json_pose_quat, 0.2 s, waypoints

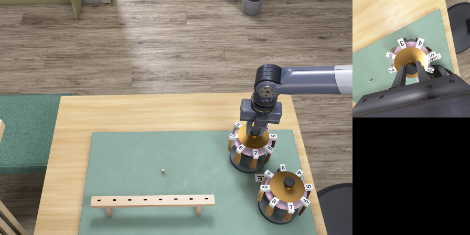R 565 -134 172, 0 0 -100, -99 14 0, 28. Base. Camera 821 539 1144, -1 -60 -80, -100 3 0
{"arm": {"position": [0.565, -0.134, 0.172], "rotation": [0.000, 0.656, -0.755, 0.001], "gripper": 0.028}, "base": [0.000, 0.000, 0.000]}

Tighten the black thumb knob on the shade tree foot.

{"arm": {"position": [0.566, -0.133, 0.170], "rotation": [-0.005, 0.267, -0.964, -0.001], "gripper": 0.024}, "base": [0.000, 0.001, -0.001]}
